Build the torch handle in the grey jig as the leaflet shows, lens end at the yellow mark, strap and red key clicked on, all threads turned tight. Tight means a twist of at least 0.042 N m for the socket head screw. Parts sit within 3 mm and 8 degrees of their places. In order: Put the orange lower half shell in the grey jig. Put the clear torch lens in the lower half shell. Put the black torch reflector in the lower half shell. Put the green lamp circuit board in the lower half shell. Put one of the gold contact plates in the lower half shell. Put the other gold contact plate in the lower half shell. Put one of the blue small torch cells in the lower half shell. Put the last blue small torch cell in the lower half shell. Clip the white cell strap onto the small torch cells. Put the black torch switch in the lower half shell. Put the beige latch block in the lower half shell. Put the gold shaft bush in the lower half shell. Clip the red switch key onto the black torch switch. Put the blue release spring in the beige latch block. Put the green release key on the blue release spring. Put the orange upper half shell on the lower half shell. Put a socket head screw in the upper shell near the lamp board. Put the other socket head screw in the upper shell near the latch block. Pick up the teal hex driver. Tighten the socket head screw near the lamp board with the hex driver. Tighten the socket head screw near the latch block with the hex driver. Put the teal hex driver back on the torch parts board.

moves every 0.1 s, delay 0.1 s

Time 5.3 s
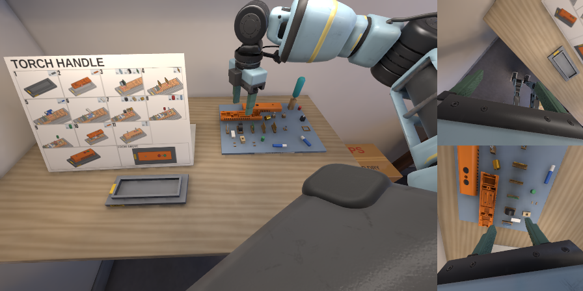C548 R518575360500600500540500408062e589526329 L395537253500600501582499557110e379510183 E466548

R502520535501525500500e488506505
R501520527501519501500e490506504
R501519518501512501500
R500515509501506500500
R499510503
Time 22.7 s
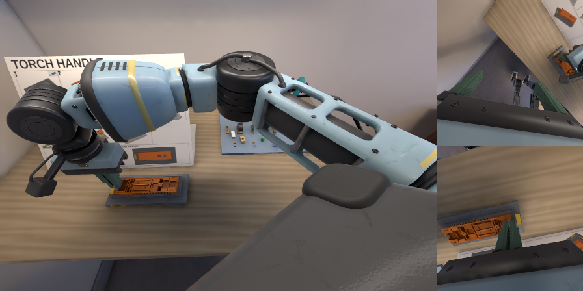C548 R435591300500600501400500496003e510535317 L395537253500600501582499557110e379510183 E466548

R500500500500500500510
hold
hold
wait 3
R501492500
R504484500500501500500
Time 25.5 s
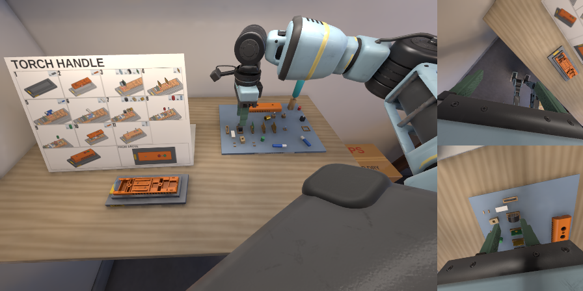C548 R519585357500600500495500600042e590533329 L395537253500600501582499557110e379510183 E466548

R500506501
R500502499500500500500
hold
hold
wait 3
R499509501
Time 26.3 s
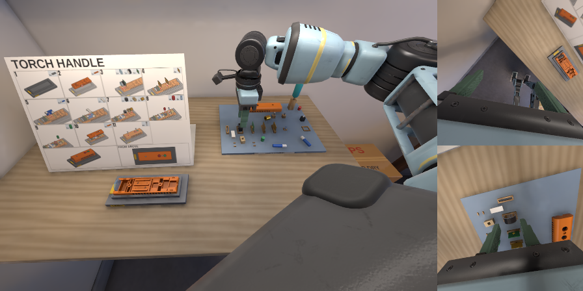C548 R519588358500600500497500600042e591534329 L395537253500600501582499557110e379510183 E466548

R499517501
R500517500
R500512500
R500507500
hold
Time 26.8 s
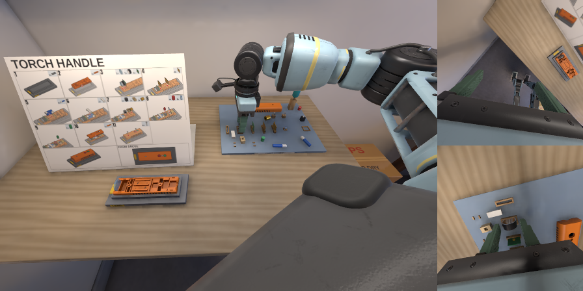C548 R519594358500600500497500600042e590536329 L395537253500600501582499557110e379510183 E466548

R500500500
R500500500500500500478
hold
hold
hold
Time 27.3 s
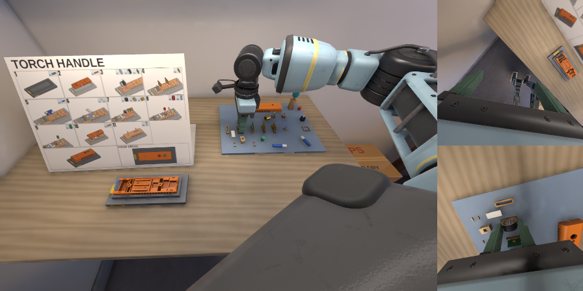C548 R519595358500600500497500600029e590537329 L395537253500600501582499557110e379510183 E466548

hold
hold
R500491500
R499482498
R492479488e496489501
R482481476
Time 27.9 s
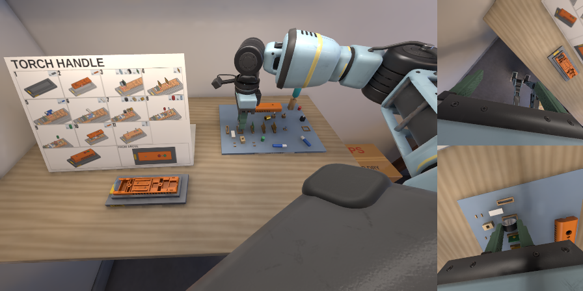C548 R519590357500600500497500600029e590536329 L395537253500600501582499557110e379510183 E466548

R470485461
R460489449
R454493444e463490509
R451495444
R447496449
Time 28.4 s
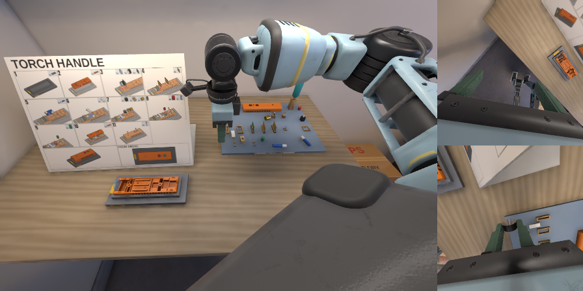C548 R499583332501600501497499600029e578530333 L395537253500600501582499557110e379510183 E466548

R443496453e437493502
R439496460e433492496
R435496465e431495490
R434498471e433499484
R435498476e438500479
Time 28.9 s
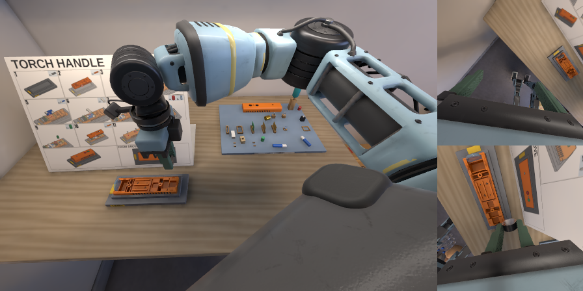C548 R465581309501600501497499600029e542527332 L395537253500600501582499557110e379510183 E466548

R441501480e444502476
R453506485e457505478
R468512491e472506484
R482518496
R493516500
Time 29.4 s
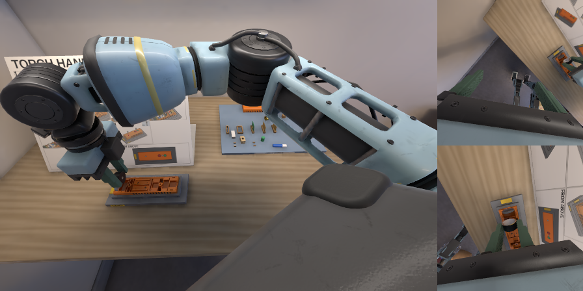C548 R440584300501600501497500600029e514528320 L395537253500600501582499557110e379510183 E466548

R498512501
R500506501
hold
hold
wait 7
R500502500
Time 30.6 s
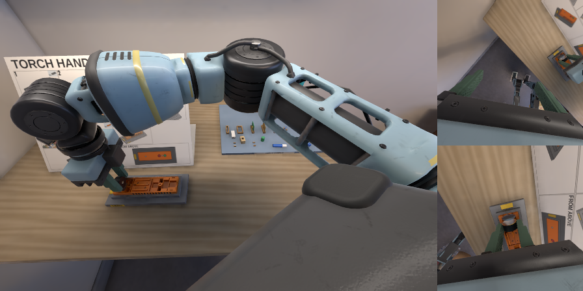C548 R439589300500600501497499600029e513531319 L395537253500600501582499557110e379510183 E466548

R500504500
R500504500
R500504500
R500504500
hold
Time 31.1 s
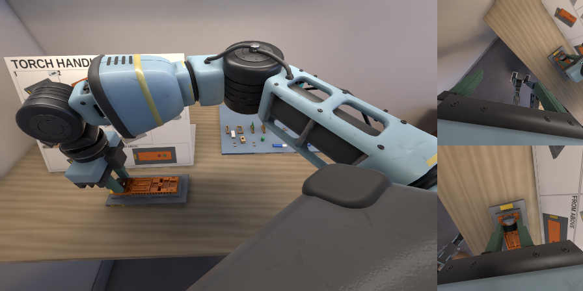C548 R439591300500600501497499600029e513532319 L395537253500600501582499557110e379510183 E466548

hold
hold
R500500499500500500510
R500500499500500500506
R500500500
hold
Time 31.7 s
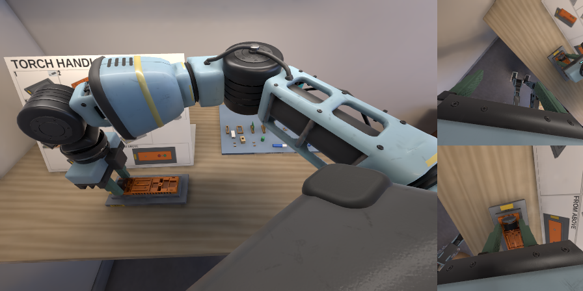C548 R439591300500600501497499600035e513533319 L395537253500600501582499557110e379510183 E466548

hold
hold
R501491500
R505483501
R519481506
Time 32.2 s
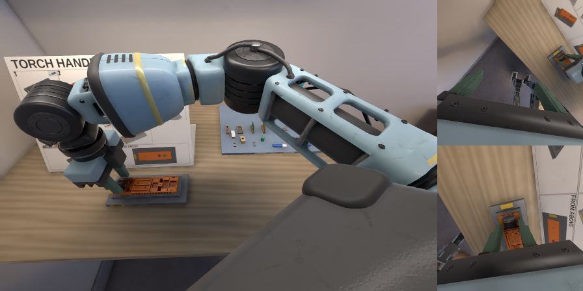C548 R439588300500600501497499600035e513532319 L395537253500600501582499557110e379510183 E466548

R537484512e534489519
R554489517e552489525
R565494520499500500507e565494526
R570497524e571500522
R570498527e572503515
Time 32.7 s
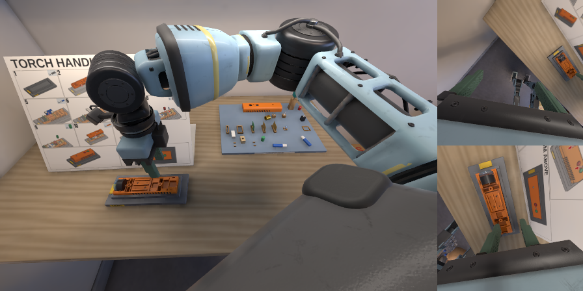C548 R465582308499600500497500600042e535526330 L395537253500600501582499557110e379510183 E466548

R568499531e574502508
R566500535e572505501
R563500541e568505495
R560499546501500499500e562506489 Le499501501
R555499550e552506487
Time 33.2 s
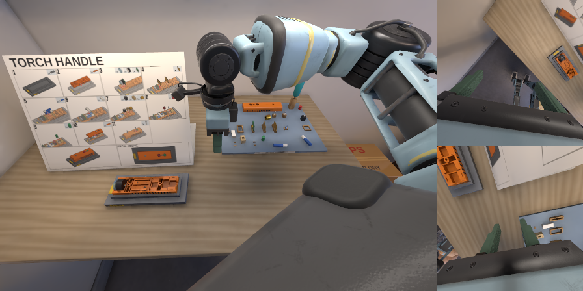C548 R501581328499600500497500600042e575528333 L395536253500600501582499557110e379510183 E466548

R551501553e543506486
R546503549e534507487
R539504543e524504490
R530508533 Le501497499
R521511523
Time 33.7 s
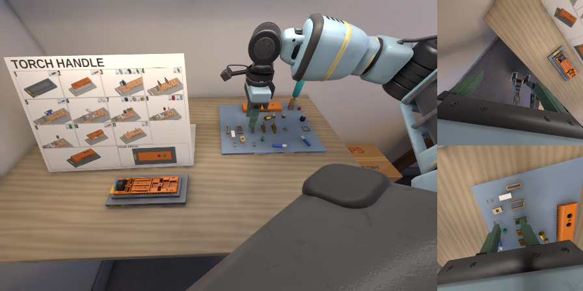C548 R527583354500600500497500600042e597532326 L395537253500600501582499557110e379511183 E466548

R511512513
R504511505
R501506502
hold
hold
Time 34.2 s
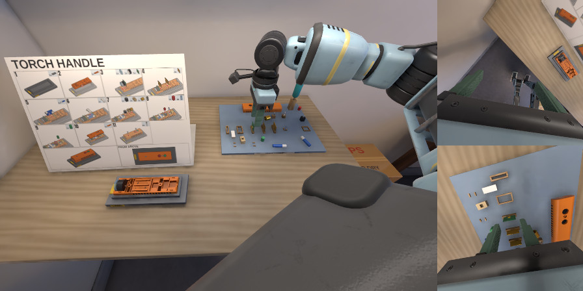C548 R531588359500600501497499600042e600534325 L395537253500600501582499557110e379511183 E466548

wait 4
R500507500
R499514500
R500514500
R500510500
R500506499
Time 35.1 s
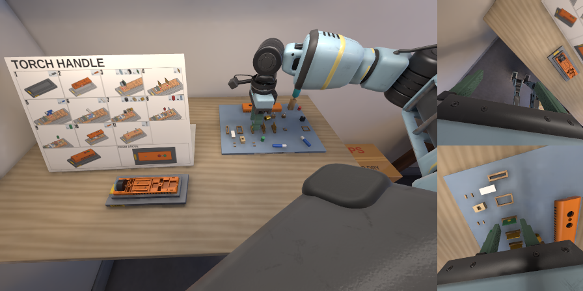C548 R531592359500600501497499600042e600536325 L395537253500600501582499557110e379511183 E466548

hold
hold
R500499500500500500478
hold
R500500500
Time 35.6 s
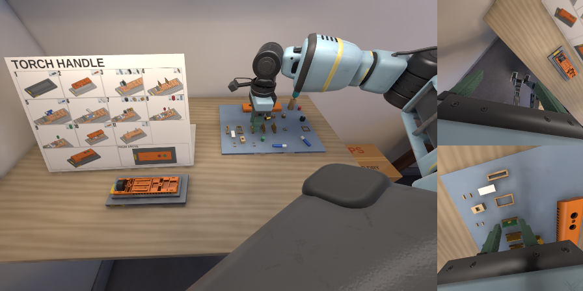C548 R531593358500600501497499600032e600536325 L395537253500600501582499557110e379511183 E466548

hold
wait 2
R500492500
R499484499
R491480493
R481480484
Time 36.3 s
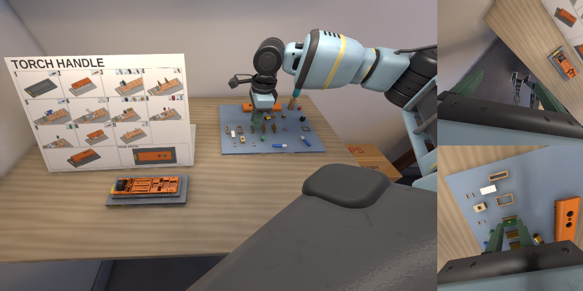C548 R531591358500600501497499600029e600535325 L395537253500600501582499557110e379511183 E466548

R468484472
R456489462e472491512
R450493457e462490514
R448494456e458491513
R446496457e451492512
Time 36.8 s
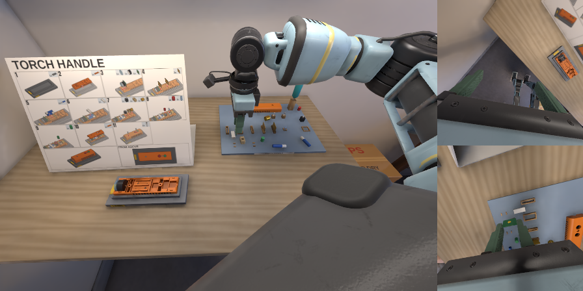C548 R511582342500600501497499600029e587531330 L395537253500600501582499557110e379511183 E466548

R444496458e443491509
R443496460
R442495463
R441496466e437495495
R440496469e438493489
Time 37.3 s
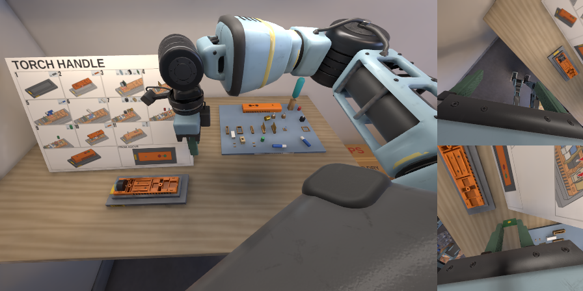C548 R480580319501600501497499600029e555527334 L395537253500600501582499557110e379511183 E466548

R440497471e439496484
R443499473e443498480
R451503477
R461507483
R475512490
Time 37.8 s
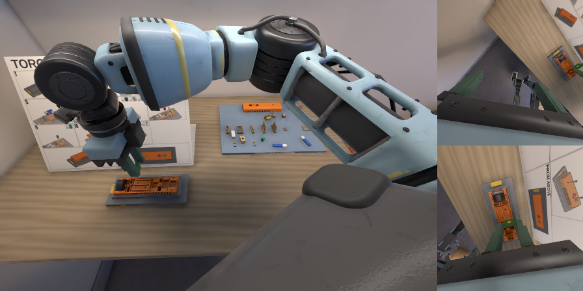C548 R449579303501600501497499600029e523525324 L395537253500600501582499557110e379510183 E466548

R487517495
R495515499
R499511500
hold
hold
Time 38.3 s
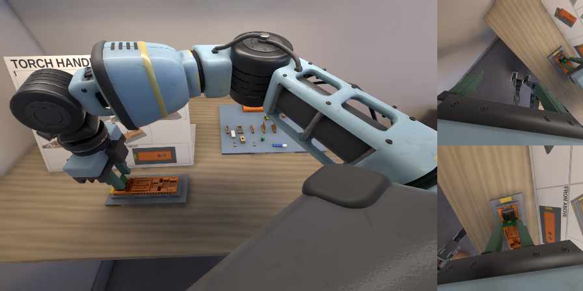C548 R442586300500600501497499600029e516529321 L395537253500600501582499557110e379510183 E466548

R500500500
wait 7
R500502500
R500504500
R500505500
R501505500
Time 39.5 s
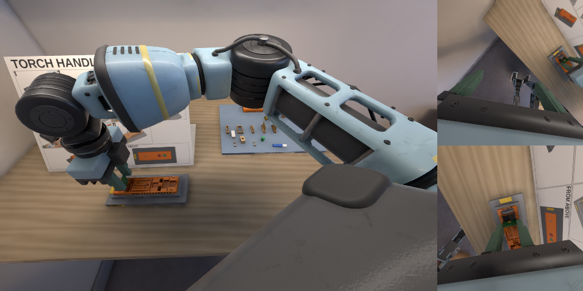C548 R442587300500600501497499600029e516530321 L395537253500600501582499557110e379510183 E466548

R501505500
R500504501
R500504500
R500505500
R500504500
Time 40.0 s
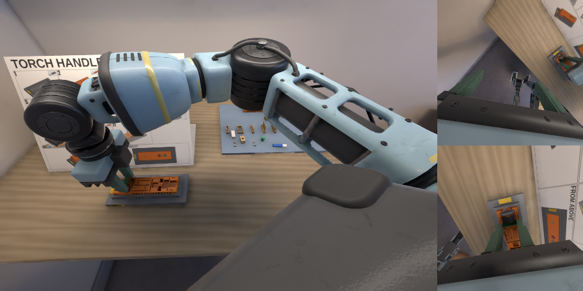C548 R442590300500600501497499600029e516532321 L395537253500600501582499557110e379510183 E466548

hold
hold
R500500500500500500510
R500500500500500500506
hold
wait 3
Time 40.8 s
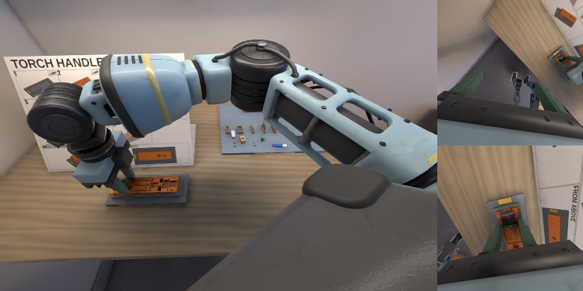C548 R442590300500600501497499600035e516532321 L395537253500600501582499557110e379510183 E466548

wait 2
R500492500e502493500
R503485500e505487501
R515482504
R531485509
R548489515
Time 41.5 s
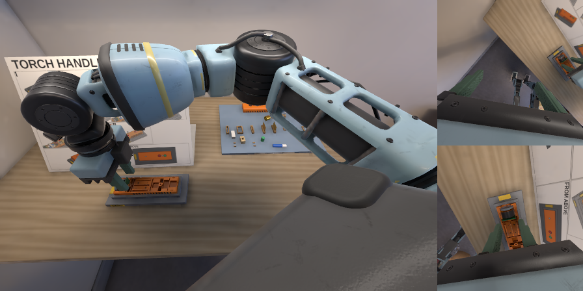C548 R445585301500600501497499600035e519528322 L395537253500600501582499557110e379511183 E466548

R560494518500500500509
R565497520e566496520
R566499522
R566500525
R564501528499500499500
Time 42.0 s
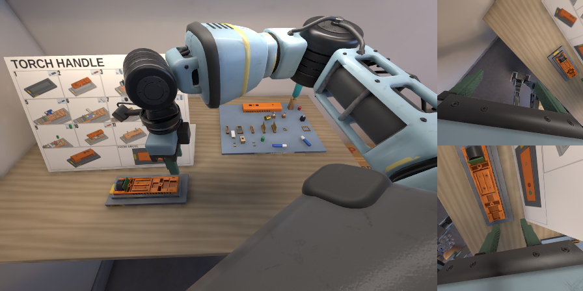C548 R477582311499600502497498600044e550527333 L395537253500600501582499557110e379511183 E466548

R562500533e569506496
R559500536e564503490
R557500541e559505485
R554500545e552507483
R551501547e543507483
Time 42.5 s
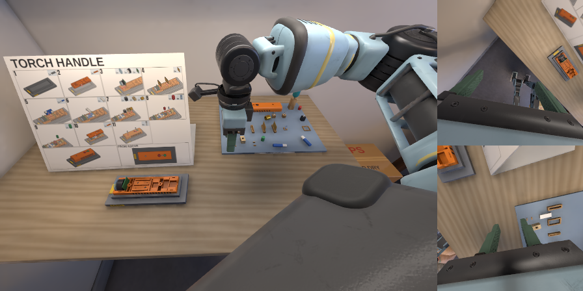C548 R510582330499600501497499600044e587530330 L395537253500600501582499557110e379510183 E466548

R547502546e533507484
R541503543e525506487
R535506537e518504490
R527510528
R518511519
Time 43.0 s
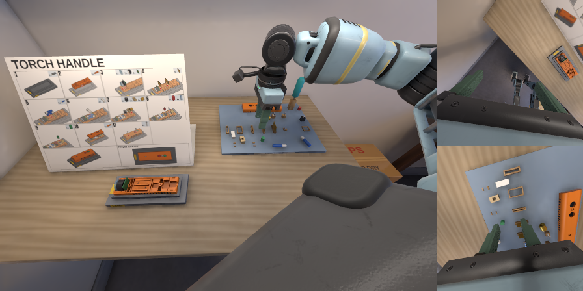C548 R535584353500600500497500600044e605534322 L395537253500600501582499557110e379511183 E466548

R509511510
R503509504
R500505501
hold
hold
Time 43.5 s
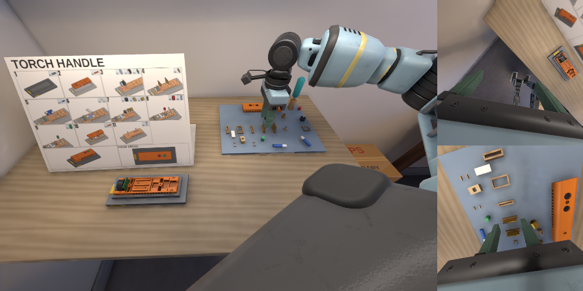C548 R540588359500600500497500600044e607535321 L395537253500600501582499557110e379511183 E466548

hold
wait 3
R500507500
R500514499
R500514499
R500509500
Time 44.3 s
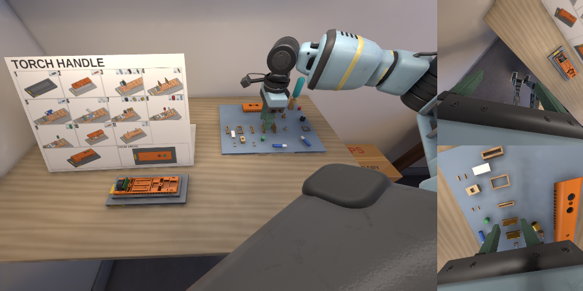C548 R540592359500600500497500600044e607536321 L395537253500600501582499557110e379511183 E466548

R500505500
hold
hold
R500499500500500500478
hold
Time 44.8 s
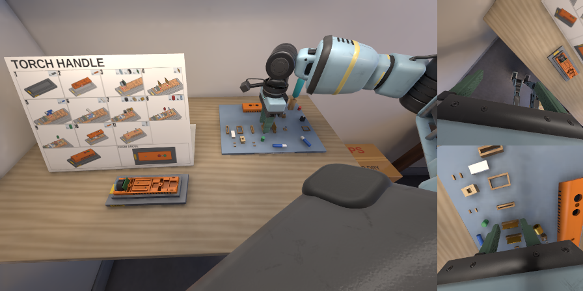C548 R540594359500600500497500600044e607537321 L395537253500600501582499557110e379511183 E466548

hold
hold
hold
hold
R500492500
R499483499
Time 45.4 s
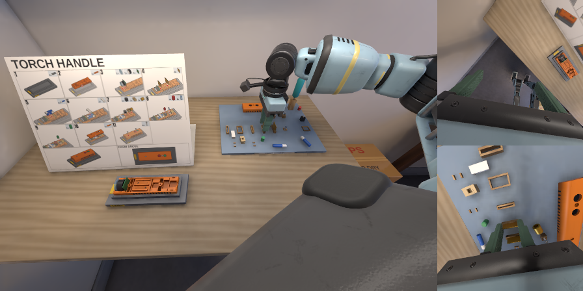C548 R540594359500600500497500600031e607537321 L395537253500600501582499557110e379510183 E466548

R490479492
R479481483
R464485471e482491511
R451489461e472490515
R445492457e463491518
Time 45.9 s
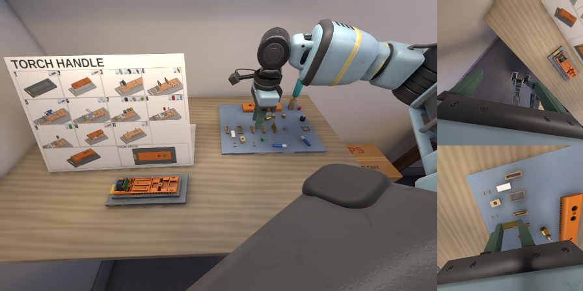C548 R528584349500600501497499600031e602534324 L395537253500600501582499557110e379511183 E466548

R444495456e456491518
R443496458e448493517
R441496459e442492514
R440496461e439490510
R438495464
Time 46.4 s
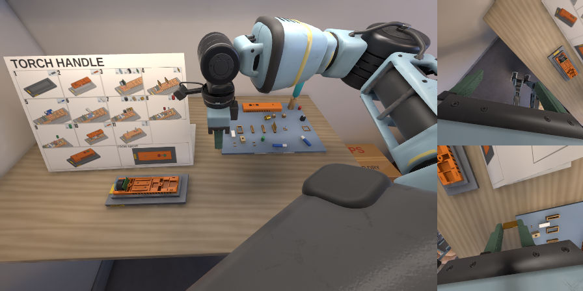C548 R496581325500600501497499600031e575529333 L395537253500600501582499557110e379511183 E466548

R437496467
R436496468e432495492
R437497471e435494486
R439499473e440498482
R447503477e447502480
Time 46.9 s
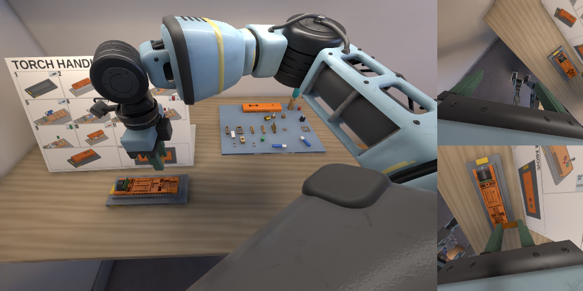C548 R461579308501600501497499600031e538525330 L395537253500600501582499557110e379511183 E466548

R457506482e460504482
R472512489e475508488
R485517495e487510494
R494515499e495507498
R499512500
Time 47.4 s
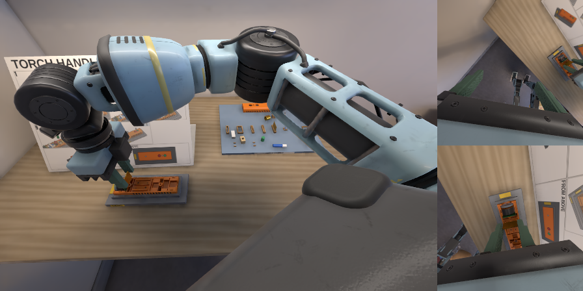C548 R444585300500600501497499600031e518528322 L395537253500600501582499557110e379510183 E466548

R500506501
hold
hold
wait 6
R500502500
R501504500
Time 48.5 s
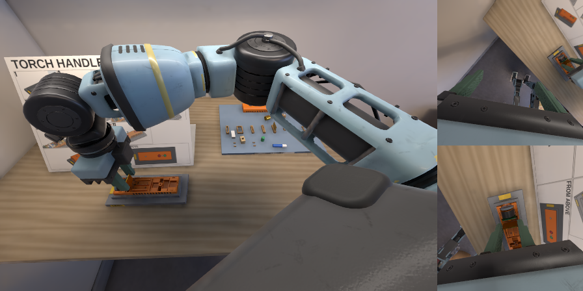C548 R444587300500600501497499600031e517529322 L395537253500600501582499557110e379511183 E466548

R501505500
R500504500
R500505500
R500505500
R500500500
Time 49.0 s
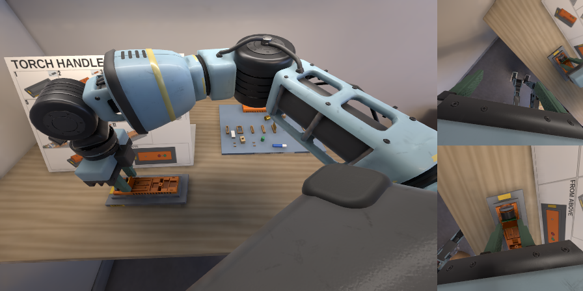C548 R444589300500600501497499600031e517531322 L395537253500600501582499557110e379511183 E466548

hold
hold
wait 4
R499500500
hold
R500501500
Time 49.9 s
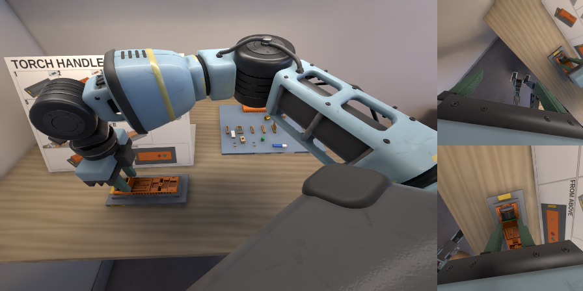C548 R444589300500600501497499600031e517531322 L395537253500600501582499557110e379511183 E466548

R500503500
R500504500
R500504500
R500504500
R500504500
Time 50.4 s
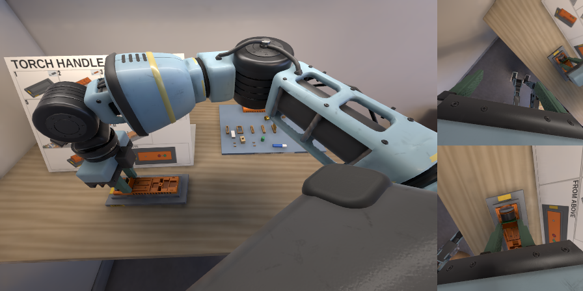C548 R444590300500600501497499600031e517532322 L395537253500600501582499557110e379510183 E466548

hold
hold
R500500500500500500510
R500500500500500500506
hold
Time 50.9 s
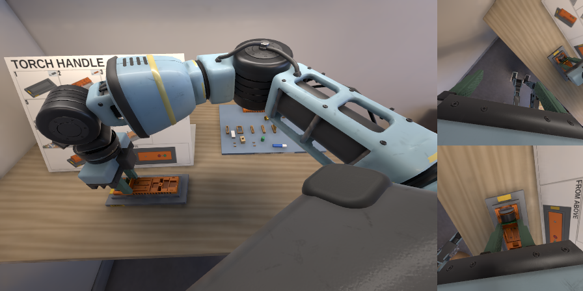C548 R444591300500600501497499600035e517532322 L395537253500600501582499557110e379510183 E466548

hold
hold
hold
R501492500
R504484502
R516482507
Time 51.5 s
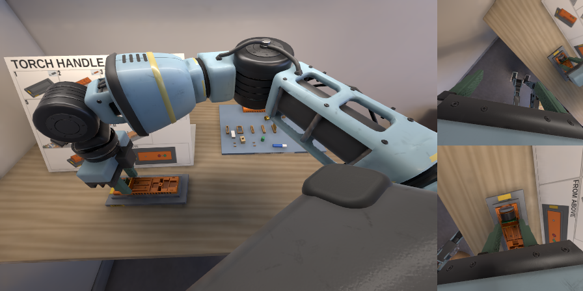C548 R444589300500600501497499600037e517532322 L395537253500600501582499557110e379510183 E466548

R532485513
R549489520e549492521
R560493525500500500507e560492521
R565497527e567499518
R567499528e569501512
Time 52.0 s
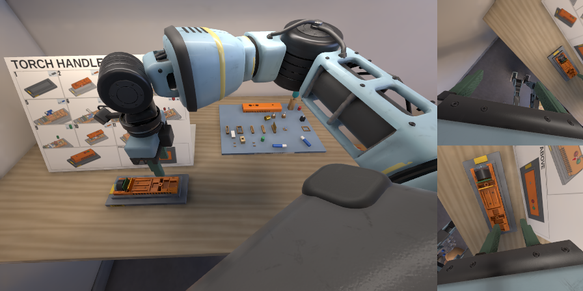C548 R467582310499600501497499600044e538527330 L395537253500600501582499557110e379510183 E466548

R566499530
R565500531
R563501533
R563500536e566505487
R561500537e560503483
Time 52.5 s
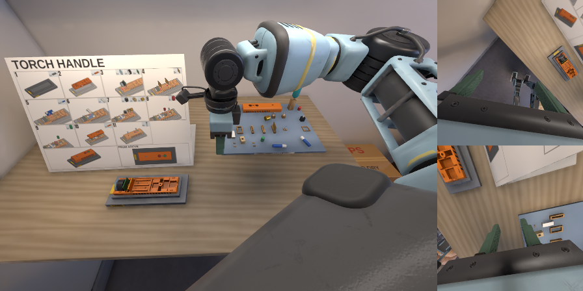C548 R503583328499600501497499600044e577530333 L395537253500600501582499557110e379511183 E466548

R560499539
R559500541
R556501541
R551503538
R543505531
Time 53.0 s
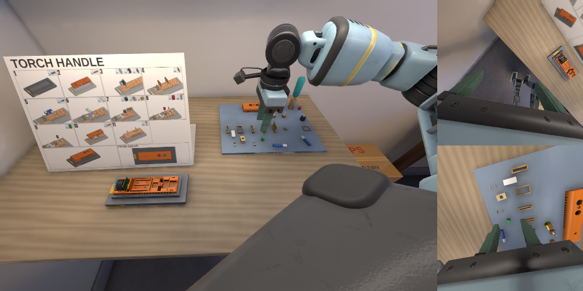C548 R536582349499600500497500600044e606534321 L395536253500600501582499557110e379510183 E466548

R533509524e514503490
R522511517e508500494
R511511510
R504510504
hold
